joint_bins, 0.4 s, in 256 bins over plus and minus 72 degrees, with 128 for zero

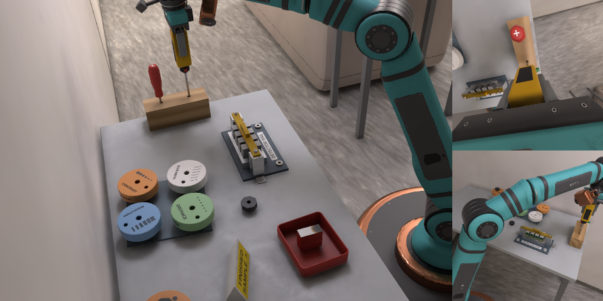R joints 57 20 63 0 97 142, 492 -660 1070, 0 0 -100, -32 -95 0, 42. Camera 1033 424 1672, -40 -66 -63, -81 57 -9

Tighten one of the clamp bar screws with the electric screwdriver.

133 112 146 128 125 81 73
